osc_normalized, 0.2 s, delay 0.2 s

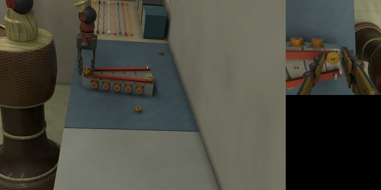R 392 -157 96, 0 0 -100, -100 -5 0, 40. Base. Camera 657 -1738 935, 1 86 -51, 99 4 10

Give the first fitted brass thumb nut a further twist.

[0.000, 0.000, 0.000, 0.000, 0.000, 0.000, 0.71, 0.000, 0.000, 0.000]
